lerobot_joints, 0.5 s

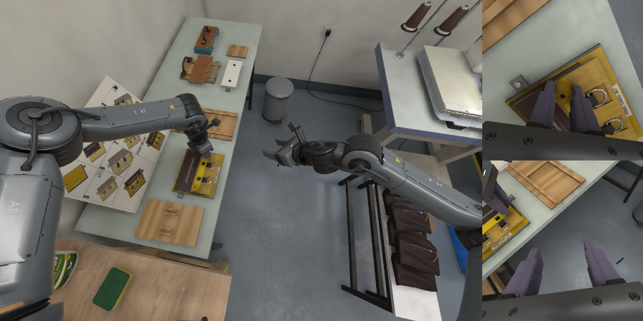R joints 60 52 -71 116 -45 -24 -93, 528 -99 981, 49 51 -70, 72 -70 0, 58. L joints 96 19 -127 78 -56 12 -81, 555 165 863, 0 0 -100, -78 -62 0, 23. Torso joints 436. Base. Camera 220 2 1546, 41 1 -91, 4 -100 0
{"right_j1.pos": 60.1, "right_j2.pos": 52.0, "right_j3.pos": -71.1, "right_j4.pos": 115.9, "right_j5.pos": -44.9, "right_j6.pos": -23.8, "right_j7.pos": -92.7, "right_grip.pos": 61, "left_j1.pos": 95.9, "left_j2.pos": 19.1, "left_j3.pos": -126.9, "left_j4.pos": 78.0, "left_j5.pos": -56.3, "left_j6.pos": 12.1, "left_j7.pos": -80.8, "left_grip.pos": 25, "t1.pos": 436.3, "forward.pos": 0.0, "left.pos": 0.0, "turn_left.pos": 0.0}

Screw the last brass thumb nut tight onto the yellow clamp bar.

{"right_j1.pos": 60.4, "right_j2.pos": 52.0, "right_j3.pos": -72.1, "right_j4.pos": 115.7, "right_j5.pos": -43.9, "right_j6.pos": -23.8, "right_j7.pos": -93.0, "right_grip.pos": 61, "left_j1.pos": 95.6, "left_j2.pos": 18.9, "left_j3.pos": -127.4, "left_j4.pos": 77.7, "left_j5.pos": -55.9, "left_j6.pos": 12.2, "left_j7.pos": -97.1, "left_grip.pos": 0, "t1.pos": 440.5, "forward.pos": 0.0, "left.pos": -0.1, "turn_left.pos": 0.0}
